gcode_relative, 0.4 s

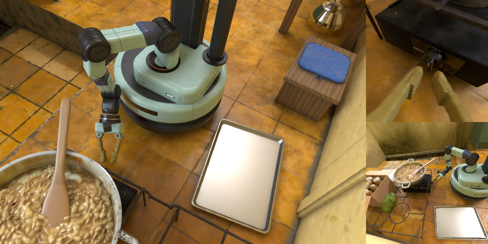R 388 -4 73, 69 40 -61, 41 -90 -13, 16. Camera 659 366 924, -52 -23 -82, -50 86 8

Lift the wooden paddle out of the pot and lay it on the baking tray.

G91 G1 X-1.4 Y-2.3 Z7.7 A0.2 B1.3 C-1.5 S15.5
